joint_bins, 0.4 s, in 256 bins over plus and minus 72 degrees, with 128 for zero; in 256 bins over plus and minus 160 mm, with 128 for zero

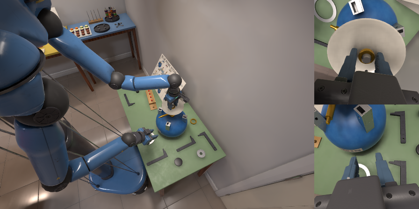R joints -17 -31 106 -1 -29 5, 365 -128 184, 68 21 -70, 24 -97 -5, 36. L joints -29 29 71 0 -100 134, 540 -43 285, 0 0 -100, 97 26 0, 39. Torso joints 845. Base. Camera 257 -518 1046, 21 56 -80, 92 -40 -4

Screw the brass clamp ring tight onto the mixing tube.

128 128 128 128 128 128 98 128 128 127 128 128 175 51 128 128 128 128
